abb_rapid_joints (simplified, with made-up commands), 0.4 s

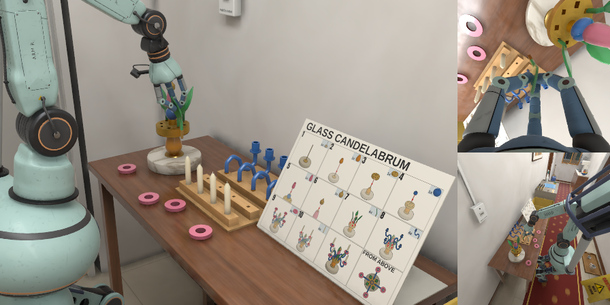R joints 7 -18 130 4 40 -11, 336 -33 244, 30 -1 -95, 95 2 30, 1, tips 0 -9 146, 7 6 144, -3 6 146. Torso joints 175. Base. Camera -538 -1146 669, 65 66 -38, 71 -70 -1
MoveAbsJ [7.0,-18.3,130.0,4.3,40.2,-10.7], v10, fine, tool0;
g_MoveTo 0.7;
Set_thumb [0.0,-9.4,145.7];
Set_index [6.9,5.6,143.7];
Set_middle [-3.5,5.8,145.6];
Set_torso [175.3];
Set_base [0.0,0.0,0.0];

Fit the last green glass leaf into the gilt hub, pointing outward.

MoveAbsJ [-15.9,-17.0,124.9,-14.3,45.7,32.3], v300, fine, tool0;
g_MoveTo 17.1;
Set_thumb [0.0,11.7,132.4];
Set_index [-13.8,-8.2,126.7];
Set_middle [19.3,-11.3,123.9];
Set_base [-0.2,-0.1,0.0];
